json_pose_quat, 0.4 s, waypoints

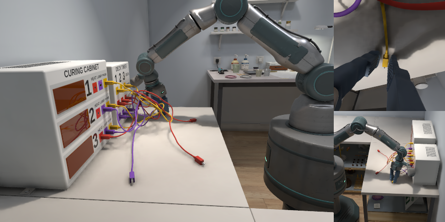R 642 67 17, -6 -38 -92, 92 -38 10, 21. Base. Camera 164 904 314, 45 -84 -30, -88 -47 -3
{"arm": {"position": [0.642, 0.067, 0.017], "rotation": [0.146, 0.821, 0.537, -0.130], "gripper": 0.021}, "base": [0.000, 0.000, 0.000]}

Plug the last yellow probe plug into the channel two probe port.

{"arm": {"position": [0.642, 0.068, 0.016], "gripper": 0.000}}
